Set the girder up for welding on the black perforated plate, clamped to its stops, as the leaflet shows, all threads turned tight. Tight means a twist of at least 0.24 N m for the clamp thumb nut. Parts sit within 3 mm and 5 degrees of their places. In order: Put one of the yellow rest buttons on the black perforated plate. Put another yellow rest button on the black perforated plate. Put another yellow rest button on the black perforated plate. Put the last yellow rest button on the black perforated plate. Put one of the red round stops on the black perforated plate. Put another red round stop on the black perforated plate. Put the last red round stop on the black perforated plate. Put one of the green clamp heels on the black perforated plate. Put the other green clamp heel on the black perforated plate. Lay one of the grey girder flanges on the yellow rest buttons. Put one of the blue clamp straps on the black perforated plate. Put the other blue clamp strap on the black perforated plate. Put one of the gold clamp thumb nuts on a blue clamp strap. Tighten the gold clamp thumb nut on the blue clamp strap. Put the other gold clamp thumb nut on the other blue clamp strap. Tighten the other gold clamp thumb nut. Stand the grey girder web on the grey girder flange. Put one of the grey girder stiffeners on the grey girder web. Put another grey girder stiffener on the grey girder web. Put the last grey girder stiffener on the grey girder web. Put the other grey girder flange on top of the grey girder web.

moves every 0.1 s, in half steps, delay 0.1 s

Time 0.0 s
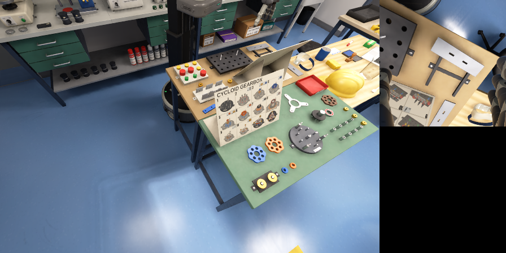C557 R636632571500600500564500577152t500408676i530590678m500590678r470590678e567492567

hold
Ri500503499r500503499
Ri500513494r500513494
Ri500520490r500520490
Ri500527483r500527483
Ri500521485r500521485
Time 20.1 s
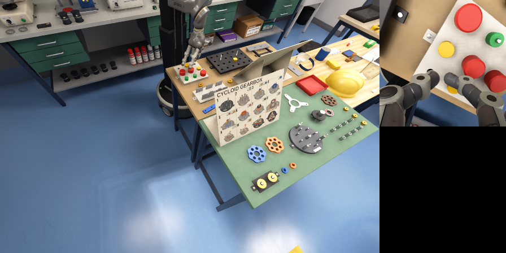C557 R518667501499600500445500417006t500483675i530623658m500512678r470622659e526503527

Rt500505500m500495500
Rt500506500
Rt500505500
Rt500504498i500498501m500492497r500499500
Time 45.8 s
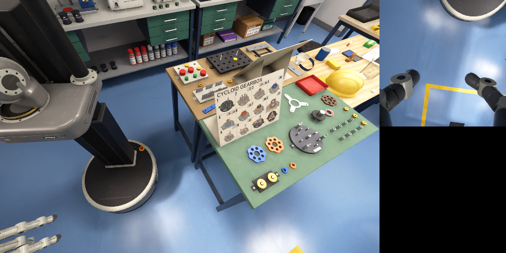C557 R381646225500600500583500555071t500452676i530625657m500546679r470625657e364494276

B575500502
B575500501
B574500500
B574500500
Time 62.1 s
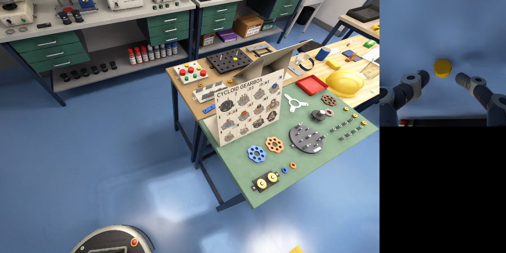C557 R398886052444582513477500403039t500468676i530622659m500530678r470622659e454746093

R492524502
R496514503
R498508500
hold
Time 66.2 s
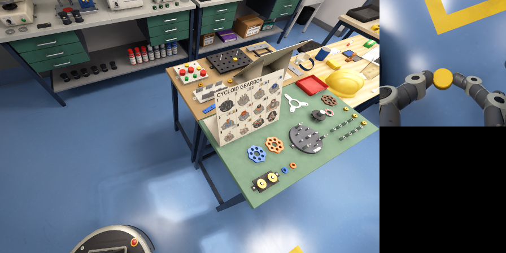C557 R398838059551586504508500400025t500475675i530600674m500523677r470595676e362688094

R489450508509486441500
R491460508509488451500
R495476505506494468500
R498492500503498485500
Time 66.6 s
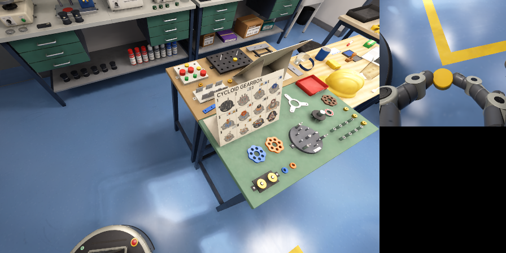C557 R396828061578561514518500402025t500475675i530600674m500523677r470595676e347697094

hold
R500500500
hold
hold
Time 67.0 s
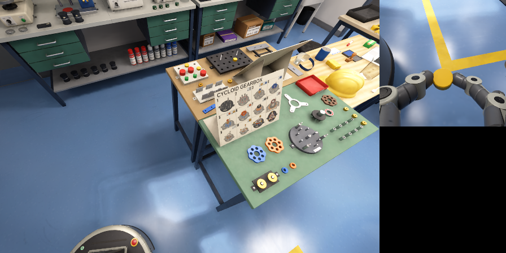C557 R396827061580558515518500402025t500475675i530600674m500523677r470595676e346698094

hold
R502500502
hold
hold
R500500500
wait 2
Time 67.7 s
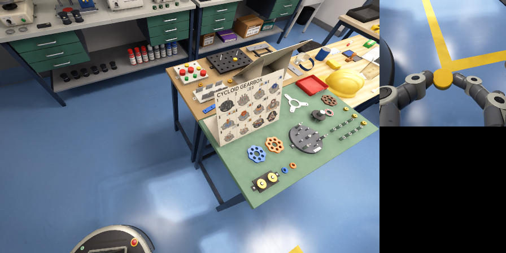C557 R397827061580558515518500402025t500475675i530600674m500523677r470595676e346698094

R500496500
R500488500e500490500
R500480500e500482500
R500476500e500476498
R500472500e500472498
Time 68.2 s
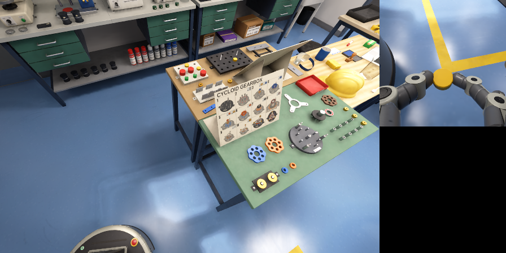C557 R397824061580558515518500402025t500475675i530600674m500523677r470595676e346695094

R500464500e500464498
R500458500e500458500
R500452500e500454502
R500448500e501452504
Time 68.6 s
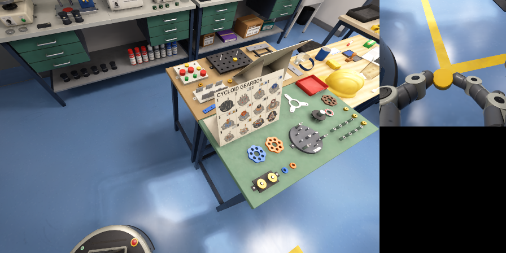C557 R397816061580558515518500402025t500475675i530600674m500523677r470595676e346686094

R500448500e503452504
R500454500e502456502
R500458500e500460500
R500458500e500460500
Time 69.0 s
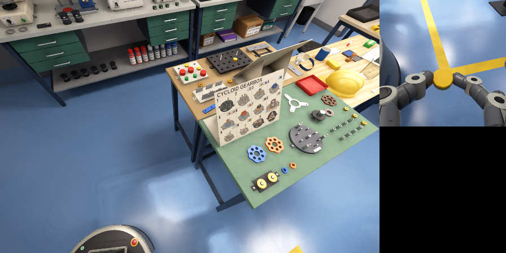C557 R397805061580558515518500402025t500475675i530600674m500523677r470595676e346675095

R498458500e500460500
R500460500e500462498
R500460500e498462498
R500458500e500460500
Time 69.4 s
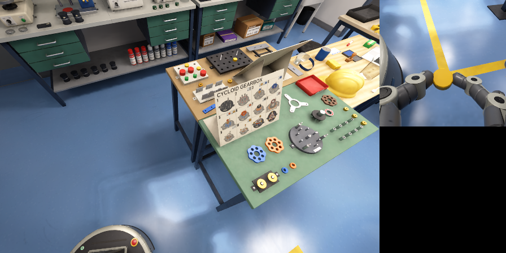C557 R397797061580558515518500402025t500475675i530600674m500523677r470595676e346669095

R500458500e500460500
R500460500e500462498
R500458500e500460500
R500458500e500460500
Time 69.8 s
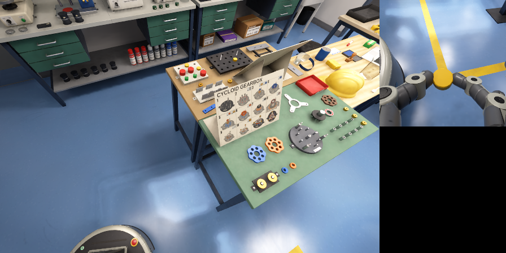C557 R397787061580558515518500402025t500475675i530600674m500523677r470595676e346657095

R500460500e500460498
R500458500e500460498
R500458500e500458500
R500456500e500458502
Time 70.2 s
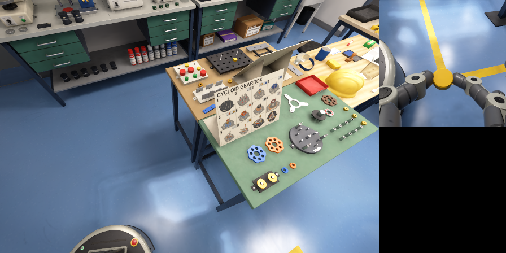C557 R397778061580558515518500402025t500475675i530600674m500523677r470595676e346648095

R500460500e500462500
R500462500e500462498
R500460500e500460498
R500454500e500456500
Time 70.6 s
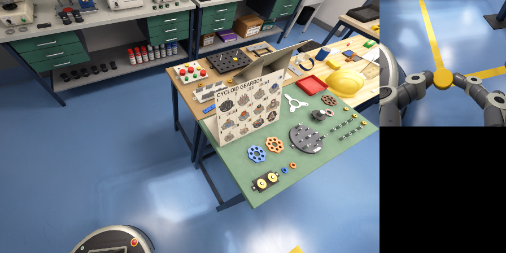C557 R397769061580558515518500402025t500475675i530600674m500523677r470595676e346639094

R500454500e500456502
R498458500e500460500
R500462500e500462498
R500460500e500460498
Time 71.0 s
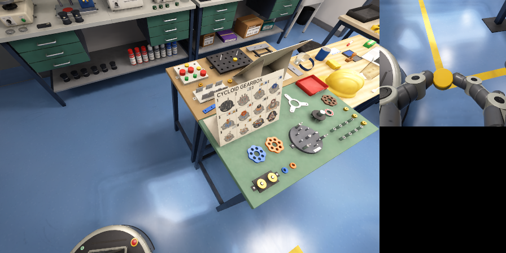C557 R396760061580558515518500402025t500475675i530600674m500523677r470595676e346630095

R500454500e500456500
R500454500e500456500
R500456500e500458500
R500460500e500460500
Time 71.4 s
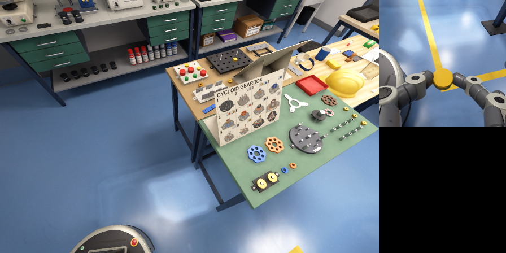C557 R397750061580558515518500402025t500475675i530600674m500523677r470595676e346620095

R500458500e500460500
R500458500e498460500
R500458500e500460500
R500460500e500460500
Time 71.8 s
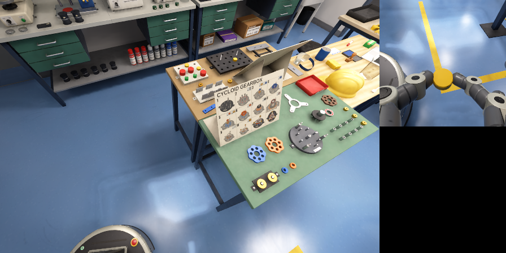C557 R397742061580558515518500402025t500475675i530600674m500523677r470595676e346614095

R500460500e500460500
R500460500e500462500
R500462500e500464498
R500468500e497466496
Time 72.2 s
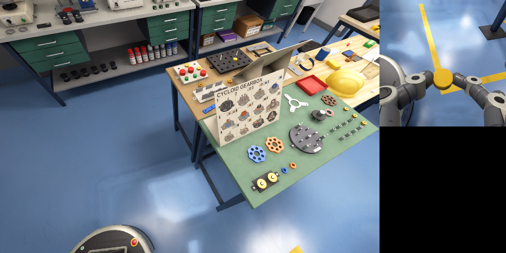C557 R397732061580558515518500402025t500475675i530600674m500523677r470595676e346603095

R500476500e497474494
R500482500e499482496
R500488502e500490500
hold
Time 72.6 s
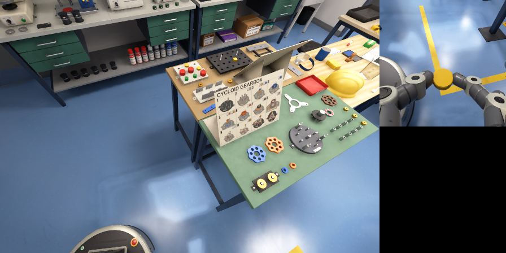C557 R397728061580558515518500402025t500475675i530600674m500523677r470595676e346599094

hold
hold
hold
R500494500e500494500
R500486500e500488500
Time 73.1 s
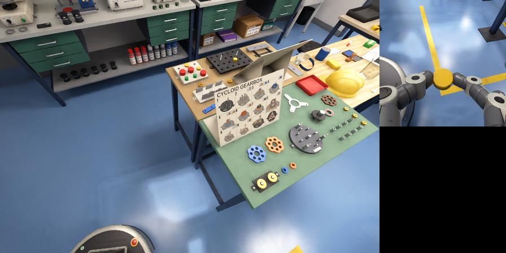C557 R397727061580558515518500402025t500475675i530600674m500523677r470595676e346598094

R500478500e500480498
R500472500e500472498
R500464500e500466500
R500458500e500460502
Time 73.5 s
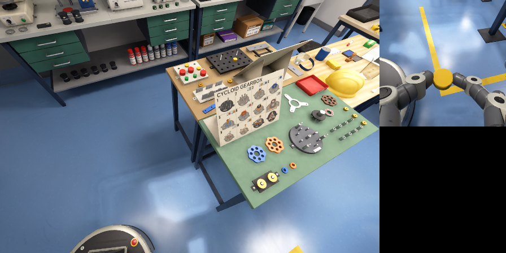C557 R397722061580558515518500402025t500475675i530600674m500523677r470595676e346592094

R500450500e503452504
R500448500e503452504
R500452500e500456502
R498458500e500460500
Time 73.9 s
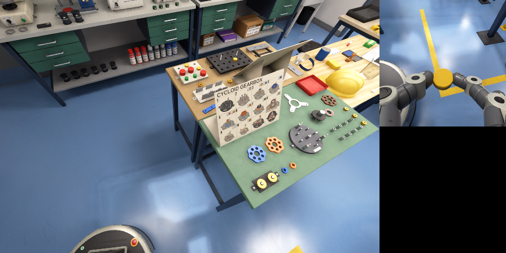C557 R397711061580558515518500402025t500475675i530600674m500523677r470595676e346582095

R498460500e500460500
R500458500e500460500
R500456500e500458500
R500460500e500460498
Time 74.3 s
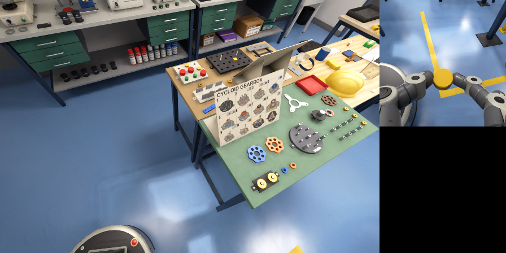C557 R397702061580558515518500402025t500475675i530600674m500523677r470595676e346573095

R500460500e500460498
R500456500e500458500
R500456500e500458500
R500458500e500458500
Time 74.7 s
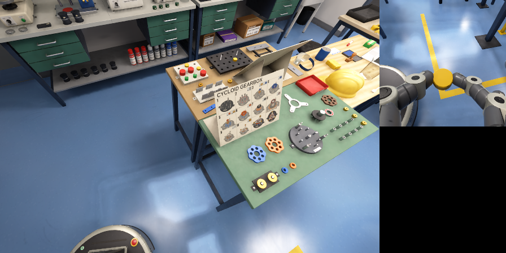C557 R397693061580558515518500402025t500475675i530600674m500523677r470595676e346563095

R500460500e500460500
R500460500e500462500
R500460500e500462500
R500458500e500460500
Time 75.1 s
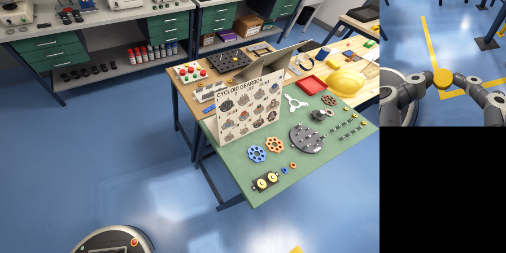C557 R397684061580558515518500402025t500475675i530600674m500523677r470595676e346555095

R500460500e500460498
R500456500e500458500
R500458500e500460500
R500460500e500460500
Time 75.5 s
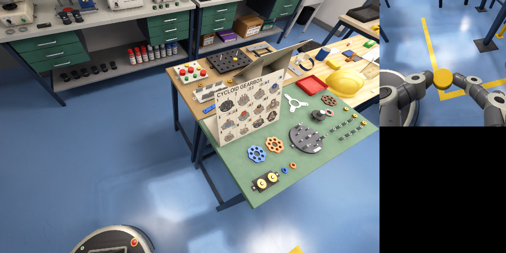C557 R397675061580558515518500402025t500475675i530600674m500523677r470595676e346545095

R500460500e498462498
R500456500e500458500
R500456500e500458500
R500456500e500458500
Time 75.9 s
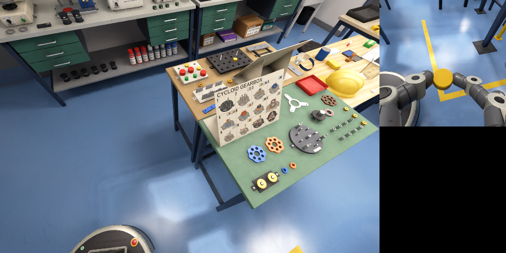C557 R397667061580558515518500402025t500475675i530600674m500523677r470595676e346539095

R500458500e500460500
R500460500e500462500
R500464500e500464498
R500468500e497466496
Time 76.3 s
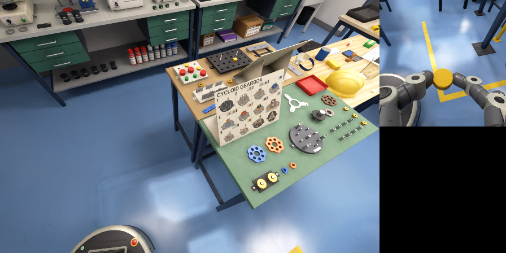C557 R397658061580558515518500402025t500475675i530600674m500523677r470595676e346530095

R500474500e497472494
R500482502e499482496
R500492502
hold
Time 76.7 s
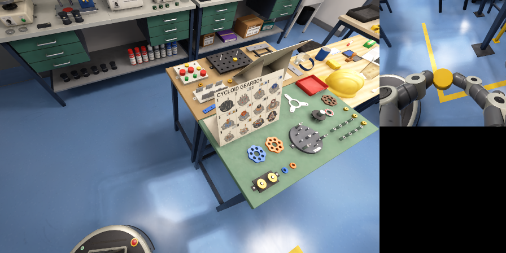C557 R397652061580558515518500402025t500475675i530600674m500523677r470595676e346524094

hold
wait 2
B500500499
B500500496
B500500492
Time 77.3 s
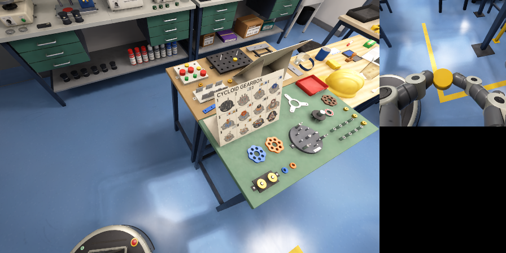C557 R397652061580558515518500402025t500475675i530600674m500523677r470595676e346523094

B500500488
B500500484
B500500481
B500500477
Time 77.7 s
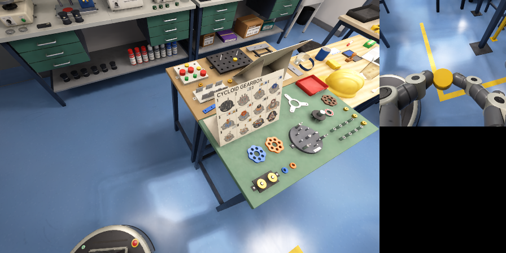C557 R392652061581558511514500401025t500475675i530600674m500523677r470595676e342523096

R498498500 B500500473
B500500470
B500500467
B500500463
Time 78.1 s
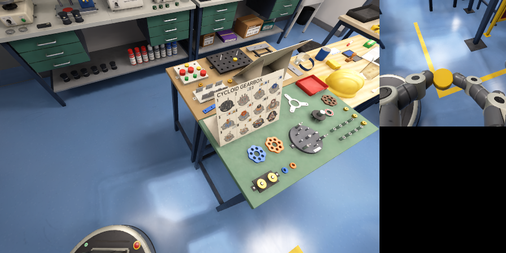C557 R381652061582558505506500400025t500475675i530600674m500523677r470595676e334523100

B500500460
B500500457
B500500453
B500500450
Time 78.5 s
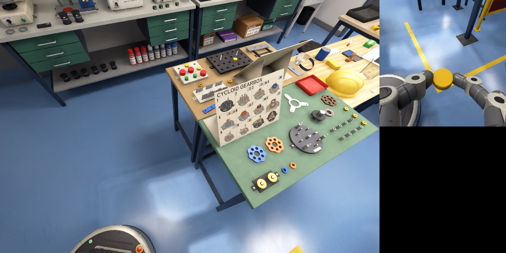C557 R367652062581558494493500400025t500475675i530600674m500523677r470595676e324523108

B500500447
R498500500 B500500444
B500500441
B500500439
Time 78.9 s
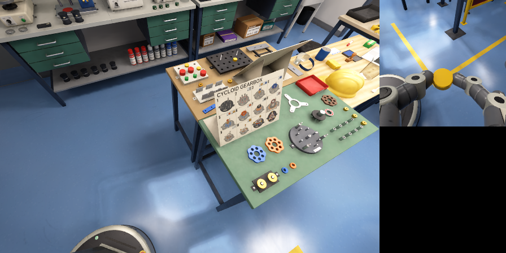C557 R347652067579558481477500403025t500475675i530600674m500523677r470595676e313524119

B500500436
B500500434
B500500431
B500500429
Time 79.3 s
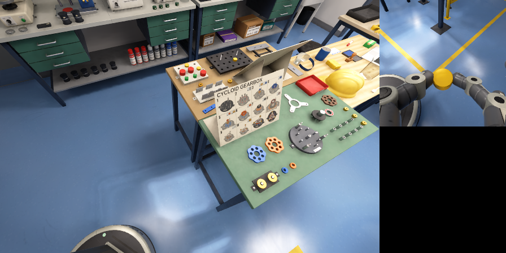C557 R326652077574558466458500409025t500475675i530600674m500523677r470595676e302524135

B500500426
B500500425
B500500423
B500500422
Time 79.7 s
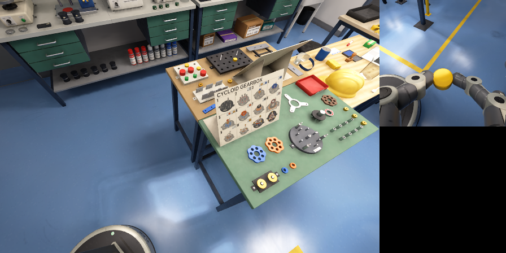C557 R304652093564558450439500421025t500475675i530600674m500523677r470595676e295524155

B500500420
B500500419
B500500417
B500500416
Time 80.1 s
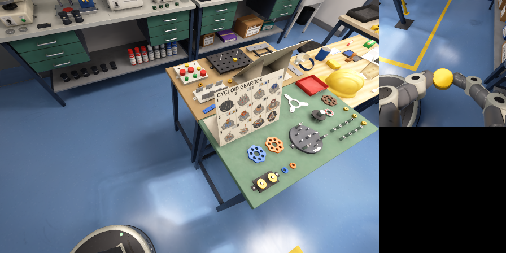C557 R286652115550558436421500439025t500475675i530600674m500523677r470595676e291524178

B500500415
B500500414
B500500414
B500500413
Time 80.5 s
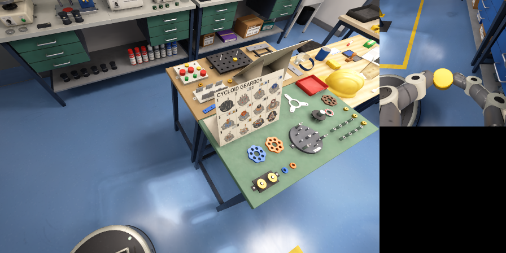C557 R272652144532558425408500461025t500475675i530600674m500523677r470595676e295524203

B500500413
B500500412
B500500412
B500500413
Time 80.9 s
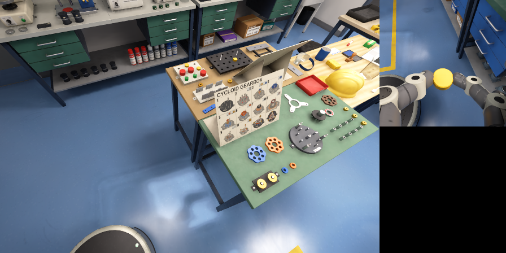C557 R267652171513558419401500484025t500475675i530600674m500523677r470595676e301524221

B500500414
Rt500517494m500471487 B500500414
B500500414
B500500415
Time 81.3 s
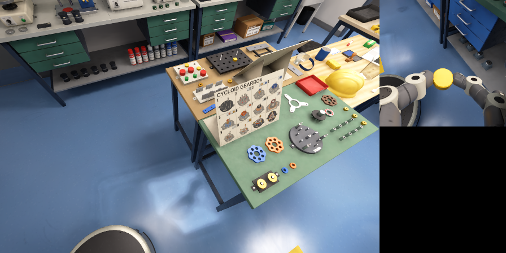C557 R270652206489558419401500513025t500475675i530600674m500523677r470595676e319524246

B500500416
B500500417
B500500419
B500500420
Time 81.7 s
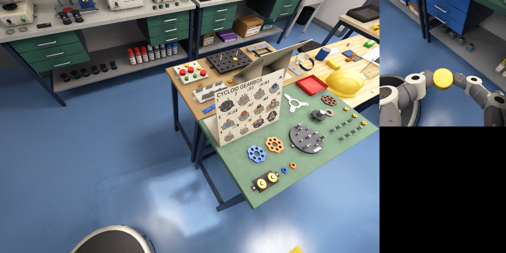C557 R281652235469558425408500538025t500475675i530600674m500523677r470595676e338524261

B500500422
B500500424
B500500426
B500500427
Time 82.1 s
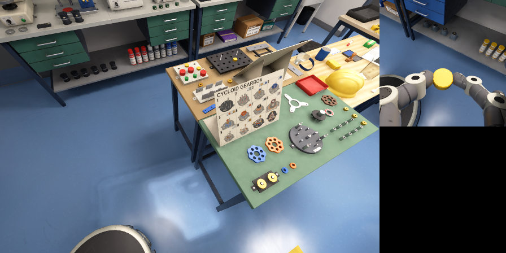C557 R297652258452558434419500559025t500475675i530600674m500523677r470595676e359524269

B500500429
B500500432
B500500435
B500500437
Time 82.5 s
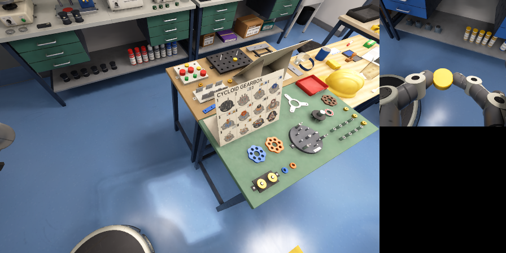C557 R316652275439558446434500575025t500475675i530600674m500523677r470595676e378524273

B500500440
B500500442
B500500445
B500500448
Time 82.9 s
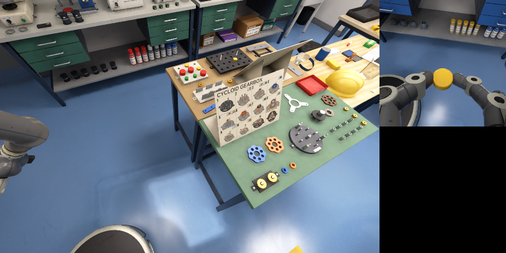C557 R334652286430558458448500586025t500475675i530600674m500523677r470595676e395524273

B500500452
B500500454
B500500457
B500500461
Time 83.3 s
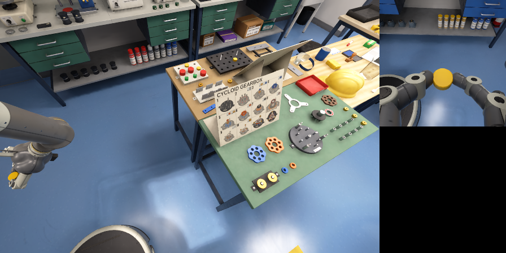C557 R349652292425558467460500592025t500475675i530600674m500523677r470595676e405524271

B500500465
R498498498 B500500468
B500500471
B500500475
